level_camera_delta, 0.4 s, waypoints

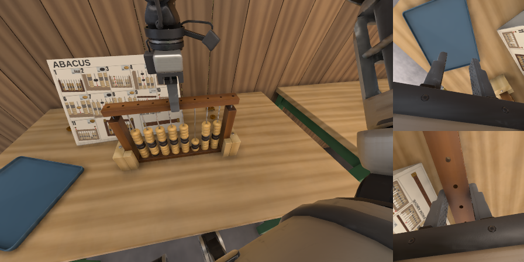R -56 179 290, 0 100 0, 16 0 -99, 33. L -529 145 209, 0 100 -1, 65 1 76, 36. Base. Head -23 44. Camera 396, 0 70 72, 100 0 0

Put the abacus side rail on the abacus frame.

R500510500500500500490 L500500500 B500500500
